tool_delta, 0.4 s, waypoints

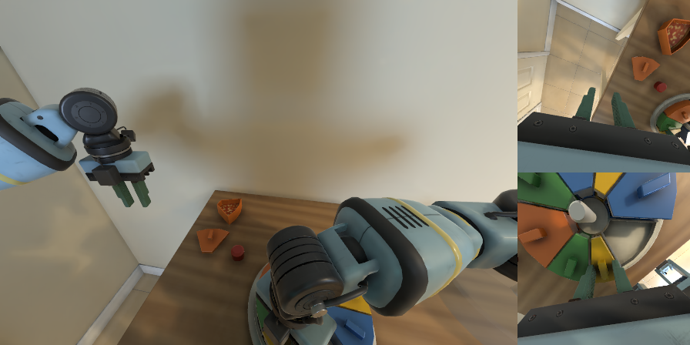R 50 408 112, 1 100 0, 68 -1 -73, 31. L -291 275 314, 0 100 0, 100 0 -1, 31. Base. Camera 475, 0 53 85, 100 0 0

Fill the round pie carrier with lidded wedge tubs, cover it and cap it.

R502501481500500500501 L506518517 B500500500
